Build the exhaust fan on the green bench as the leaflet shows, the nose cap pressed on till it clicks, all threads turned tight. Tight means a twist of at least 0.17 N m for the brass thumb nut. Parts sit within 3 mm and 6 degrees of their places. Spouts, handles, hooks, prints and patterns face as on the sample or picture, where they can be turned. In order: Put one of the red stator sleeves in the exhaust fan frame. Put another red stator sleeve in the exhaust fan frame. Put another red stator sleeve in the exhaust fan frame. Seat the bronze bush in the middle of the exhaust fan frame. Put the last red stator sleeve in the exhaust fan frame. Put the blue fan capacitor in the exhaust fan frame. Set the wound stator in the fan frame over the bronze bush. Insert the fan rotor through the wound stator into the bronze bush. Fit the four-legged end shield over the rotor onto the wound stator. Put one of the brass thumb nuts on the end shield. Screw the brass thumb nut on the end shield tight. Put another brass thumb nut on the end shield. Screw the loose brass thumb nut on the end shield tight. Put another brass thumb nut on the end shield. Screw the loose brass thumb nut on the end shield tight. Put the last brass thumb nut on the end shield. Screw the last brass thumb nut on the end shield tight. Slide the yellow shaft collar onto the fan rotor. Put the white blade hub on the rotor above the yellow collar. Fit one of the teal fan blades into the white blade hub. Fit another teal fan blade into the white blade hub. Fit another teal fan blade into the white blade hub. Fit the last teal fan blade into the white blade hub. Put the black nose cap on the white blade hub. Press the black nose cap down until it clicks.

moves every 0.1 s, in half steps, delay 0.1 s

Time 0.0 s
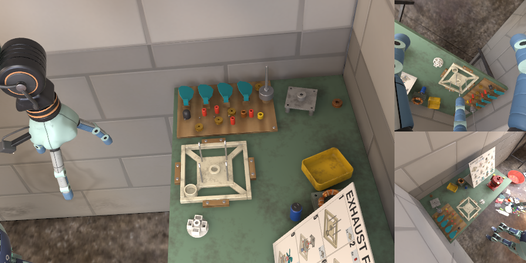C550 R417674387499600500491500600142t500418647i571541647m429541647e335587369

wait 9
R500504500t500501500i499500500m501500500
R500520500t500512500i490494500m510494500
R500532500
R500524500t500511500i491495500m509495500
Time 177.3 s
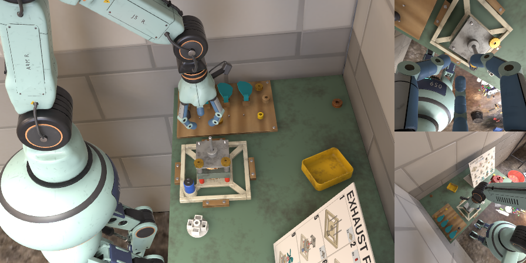C550 R481708442500600499524499403034t500475647i522512647m478513647e415589429

R515538567503434501500
R514544559503436501500
R515550554502436499500
R513552555500436500500
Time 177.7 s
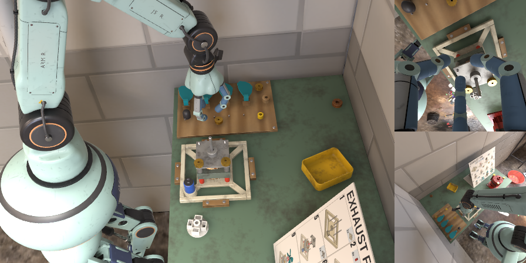C550 R484717455500600500567500426034t500475647i522512647m478513647e425593434

R512554558500436500500
R515558561502436499500
R515564561502440499500
R514570559502444499500
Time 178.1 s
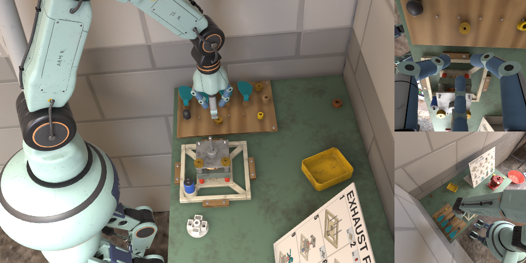C550 R487730469500600500594500465034t500475647i522512647m478513647e437600443

R510564541502460499500
R504550520500478500500
R500528506
hold
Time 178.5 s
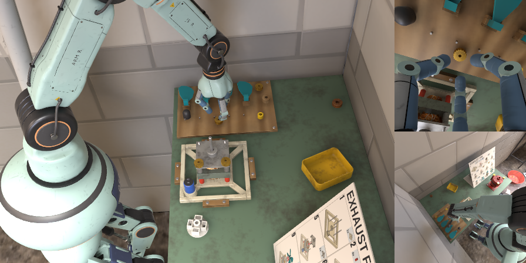C550 R489741474499600499599501485034t500475647i522512647m478513647e445607449

hold
R500500500502500499500
hold
hold
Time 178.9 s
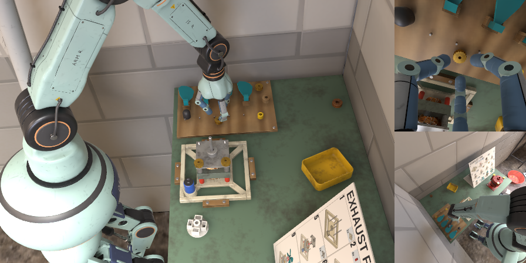C550 R489741474500600500599500485034t500475647i522512647m478513647e445607449

R499518498499494498500
R499536498499488498500
R500540500
R502534499
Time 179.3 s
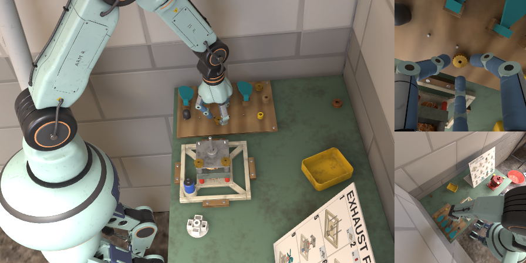C550 R488747474501600500600499491034t500475647i522512647m478513647e448610451

R500520500
R500506500
hold
hold
Rt500506500i495497500m505497500
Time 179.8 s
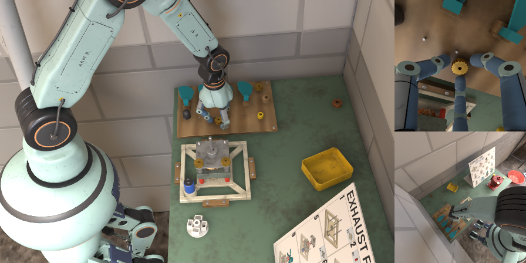C550 R489750474501600500600499491034t500475647i522512647m478513647e450612451

hold
Rt500506500i495497500m505497500
Rt500506500i495497500m505497500
Rt500506500i495497500m505497500
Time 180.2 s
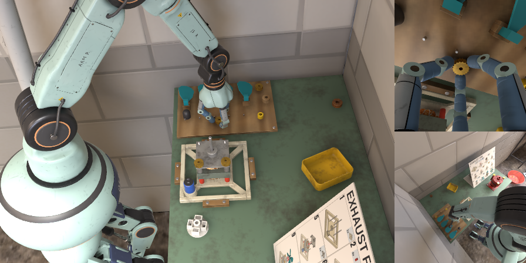C550 R489750474501600500600499491022t500482647i517510647m483510647e450612451

Rt500501499i499500499m505497499
Rt500504498i494496497m506496497
R500502500t500508495i488493493m511493493
Rt500509496m510494494
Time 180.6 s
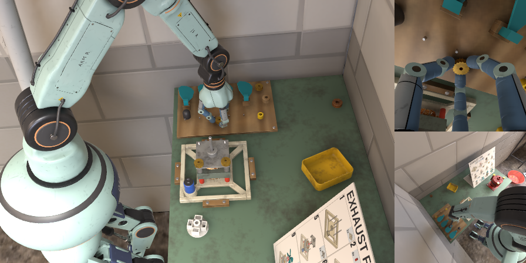C550 R489750474501600500600499491020t500483647i516509647m485509647e450612451

hold
Ri489494495
hold
hold
R499480498500498500500
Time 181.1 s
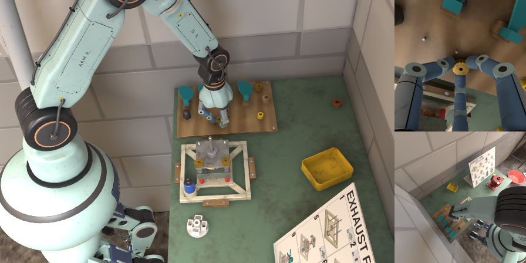C550 R489750474501600500600499491019t500483647i516509647m485509647e450612451

R500456494500496500500
R503436475500492500500
R505426457498486501500
R507422441498480501500
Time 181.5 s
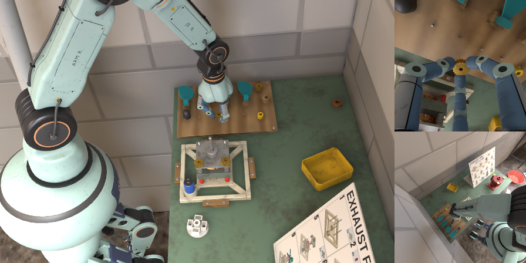C550 R489737469501600500600499497019t500483647i516509647m485509647e443604445

R509424434500476500500t500510496i488493494m512493494
R510426432501474502500t500511495i486492493m514493493
R509428428499474503500i486492492m514492492
R509436424498474501500t500511495
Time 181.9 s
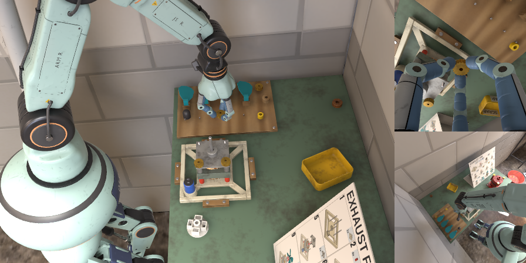C550 R491721454500600501599500516019t500483646i516508647m485509647e432596435

R510450421498476501500
R509492434498482501500
R508536454498488501500
R506552476
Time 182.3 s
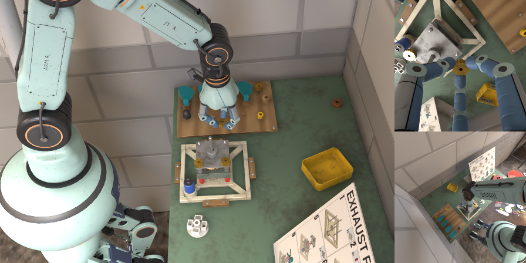C550 R493718440500600501595500530019t500483647i516508646m485509647e431595431

R502546493
R500526500
R500508500
hold
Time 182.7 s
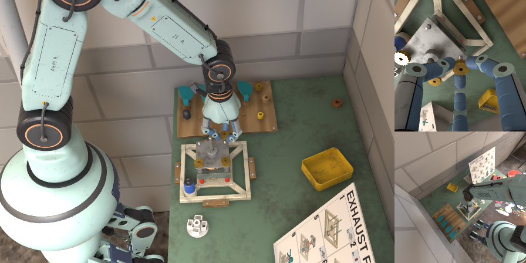C550 R493725439500600500595500530019t500483647i516508646m485509647e435597431

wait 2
R500502500
R500506500
R498508501
R498506501
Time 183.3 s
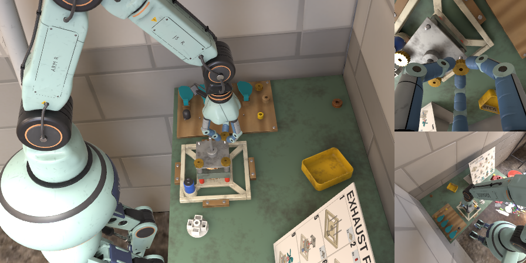C550 R493726439500600500595500530019t500483647i516508646m485509647e436598431

R500506500
R500508500
R500508500
R500508500
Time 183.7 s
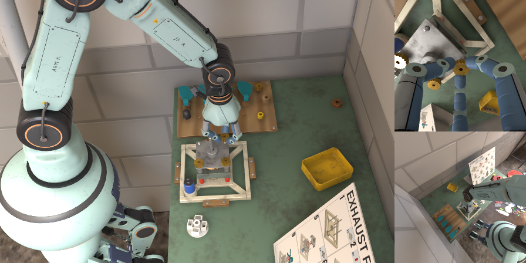C550 R493727439500600500595500530019t500483647i516508646m485509647e437598432

R500508500
R498508501
R498508501i486493493
R500508500499506498500
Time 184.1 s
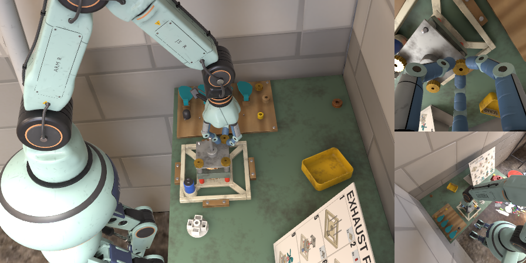C550 R493729440500600500595500530019t500483647i516508646m485509647e438599432

R500504500499534498500
R500502500500566500500
R500502500503580501500
R500502500502582499500
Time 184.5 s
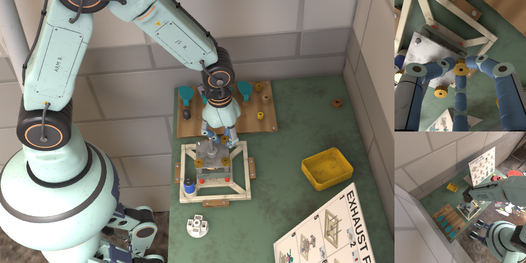C550 R493730440500600500600500490018t500484646i516508646m485509646e438599432

R500502500500584500500
R500500500500586500500i485495493m513490493
R500502500500584500500
R500502500500578500500
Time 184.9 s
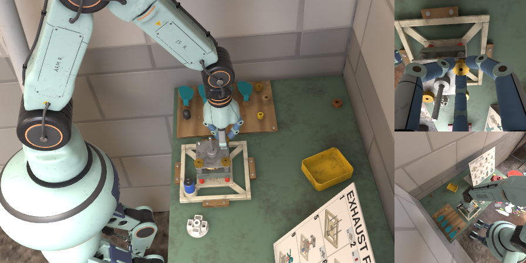C550 R493730440500600500574500433018t500484646i516508646m485509646e438599432

R499502498500548500500
R499502498500518500500
hold
hold
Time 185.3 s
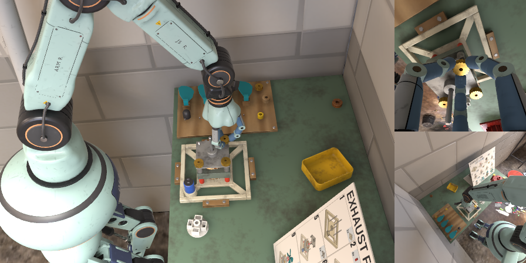C550 R493730440500600500558500419018t500484646i516508646m485509646e438599432

R501498497t500508496i488497495m510493495
R501496497t500503499i496499499m503497499
R502500499t500499500i501501500m499501500
R502504499500492500500t500497500i503502500m497502500
R502506499500462500500t500496500i504503500m496503500
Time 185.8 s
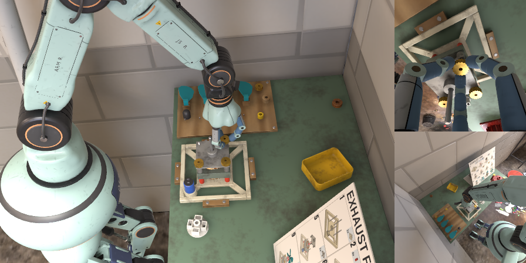C550 R493730440500600500560500420022t500481647i517509647m484510647e439599432

R502504499500428500500t500488499i510507499m489506499
R499500498500412500500t500488499i508505500m491505500
R499500498500416500500t500492500i505504500m494503500
R500500500500448500500t500498500
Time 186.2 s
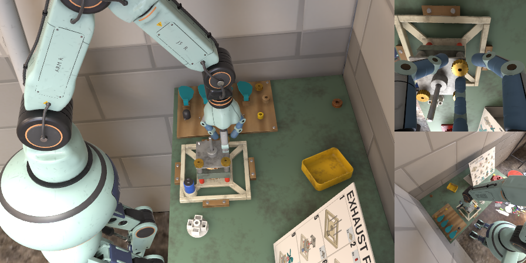C550 R493730439500600500594500466043t500469646i525514646m475515646e439599432

hold
Rt500501500
R500500500500500500500
hold
R499500498
R506500487
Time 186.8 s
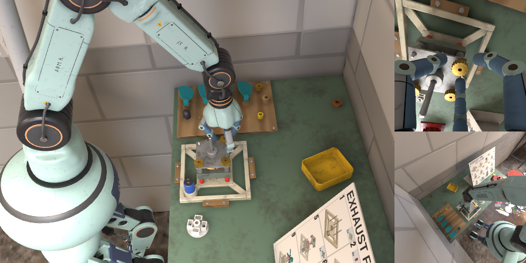C550 R493730439500600500597500474043t500470646i525515647m475515647e439599432

R511500479
R519502488
R527502509
R534500527
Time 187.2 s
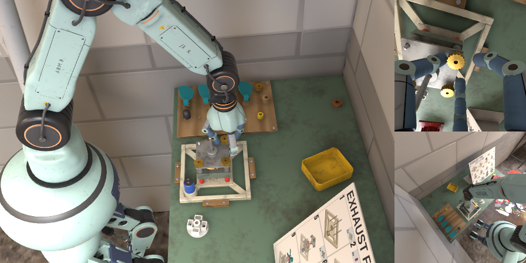C550 R497730437500600500596500474045t500467647i525515647m475515647e441601431

R540498538
R545500521t500509498
R542500492t500510498
R514500475t500503499
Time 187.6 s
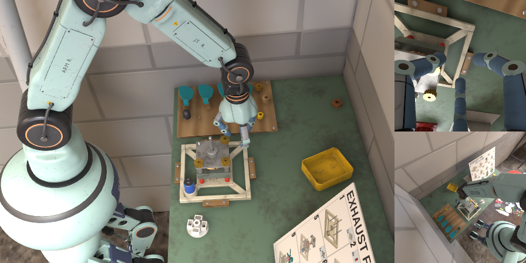C550 R505730441500600500596500474042t500471646i525515647m475515647e446604433

R484500470
R467500465t500498501
R458502463t500494502
R452502480t500489504
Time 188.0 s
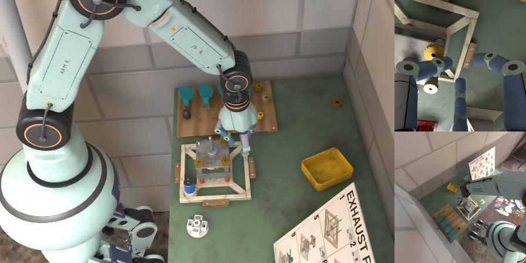C550 R501730434500600501596500473037t500479644i525515647m475515647e443601430

R460502507t500487504
R486500525t500493502
R514500531t500500499
R531502535t500503499
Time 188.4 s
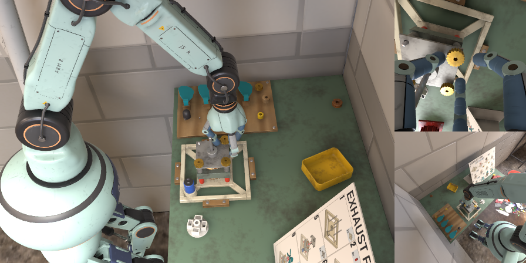C550 R497730437500600500596500474046t500466648i525515647m475515647e441601431

R538500537t500505499
R544500519t500510498
R542500492t500510498
R514500475t500504499
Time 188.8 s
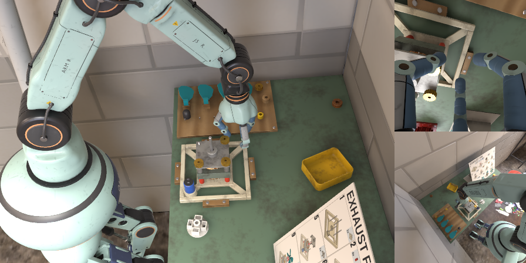C550 R505730441500600500596500474042t500471646i525515647m475515647e446604433

R484500470t500499500
R467500465
R458500463t500494502
R452502482t500489504
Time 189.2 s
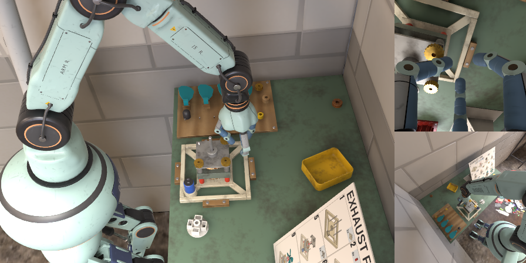C550 R501730434500600501596500473038t500479644i525515647m475515647e443601430

R460502507t500488504
R488502524
R516500530t500500499
R530500538t500503499
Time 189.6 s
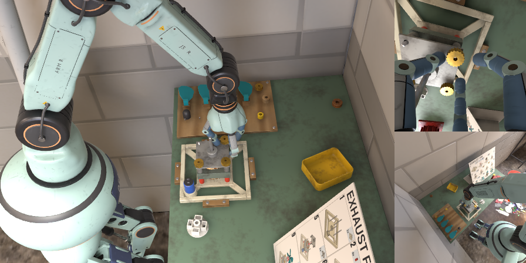C550 R497730437500600500596500474046t500466648i525515647m475515647e441601431

R537500539
R543500518t500510498
R541500490t500509498
R514500475t500503499
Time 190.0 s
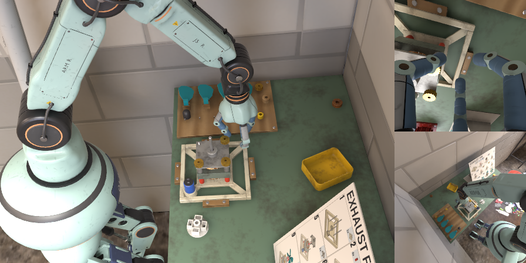C550 R505730441500600500596500474042t500471646i525515647m475515647e446604433

R484500470t500499500
R467500465
R458500463
R452502482t500490504
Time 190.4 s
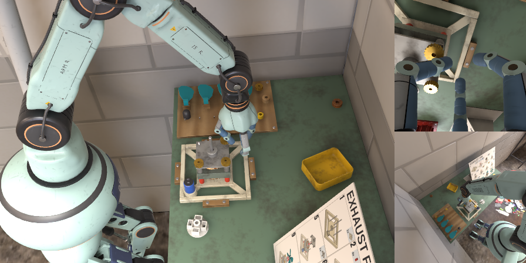C550 R501730434500600501596500473038t500479644i525515647m475515647e443601430

R460502507t500488504
R486502525t500491503
R513500529t500499500
R529500536t500503499
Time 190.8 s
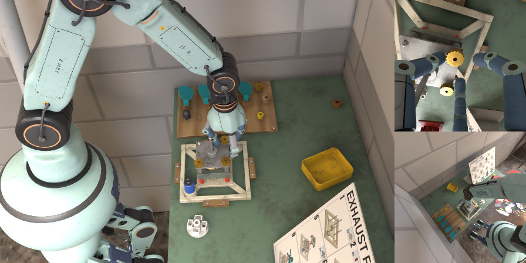C550 R497730437500600500596500474046t500466648i525515647m475515647e441601431

R536500538
R544500519t500509498
R542500492t500510498
R514500475t500504499
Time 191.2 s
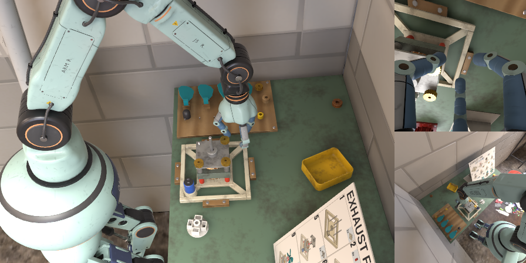C550 R505730441500600500596500474043t500471646i525515647m475515647e446604433

R484500470t500500501
R467500465t500498500
R458500463
R453502479t500489503
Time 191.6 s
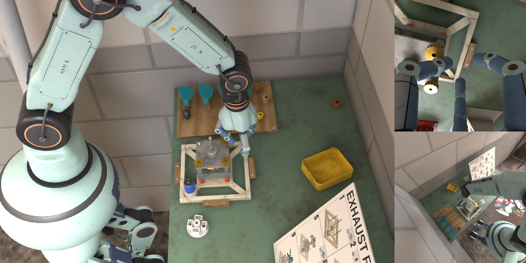C550 R501730434500600501596500473037t500479644i525515647m475515647e443601430

R460502507t500487504
R486502525
R515500528t500499500
R531500535t500503499
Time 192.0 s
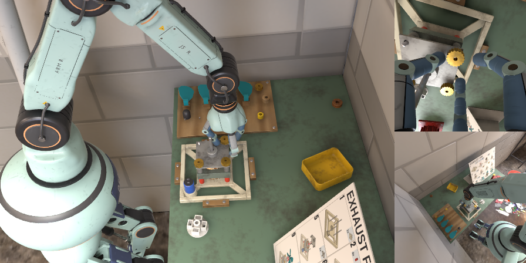C550 R497730437500600500596500474046t500466648i525515647m475515647e441601431

R537500539t500505499
R545500521t500510498
R541500490t500510498
R511500474t500503499
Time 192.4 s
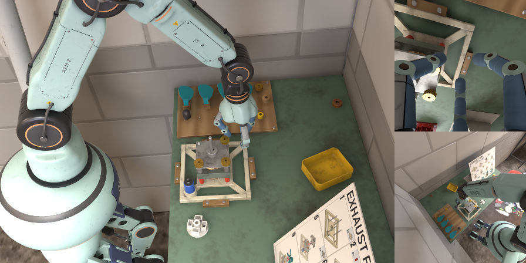C550 R505730441500600500596500474042t500471646i525515647m475515647e446604433

R484500470t500499500
R467500465
R458502463
R454502481t500490503
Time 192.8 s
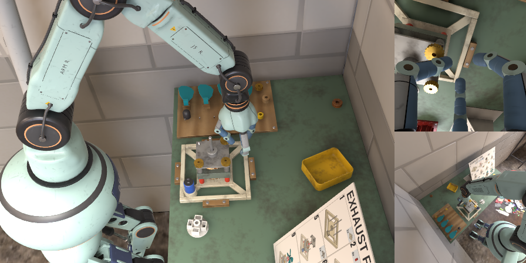C550 R501730434500600501596500473038t500479644i525515647m475515647e443601430

R460502507t500488504
R486500525t500491502
R513500529t500499500
R529500536t500503499
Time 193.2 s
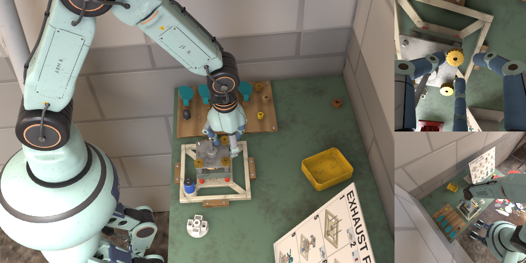C550 R497730437500600500596500474046t500465647i525515647m475515647e441601431

R530500540
R503500531t500510498
R469500510t500509498
R459500488t500503500
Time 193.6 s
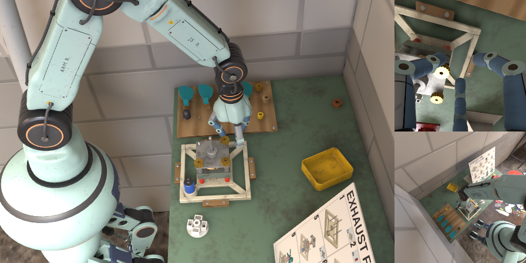C550 R497730443500600500596500474042t500472646i525515647m475515647e441601433

R469500476t500499500
R486500482t500498501
hold
hold
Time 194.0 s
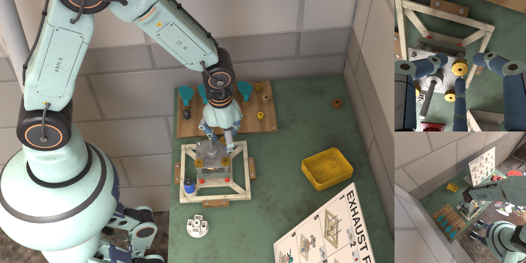C550 R493730440500600500596500474043t500471647i525515647m475515647e439599432

hold
R505500485
R511500474
R521500488
R527500509
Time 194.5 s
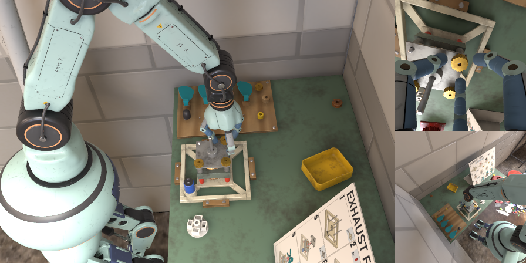C550 R495730437500600500596500474043t500470647i525515647m475515647e440600431

R532500528
R538500537t500504499
R547500521t500508498
R542500492t500509497
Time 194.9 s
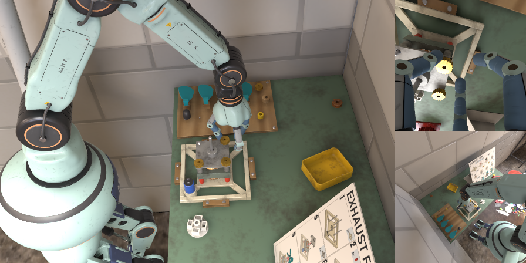C550 R501730442500600500597500474046t500466648i525515647m475515647e445603433

R514500475t500504499
R485500472t500501500
R467500465t500498501
R458502463
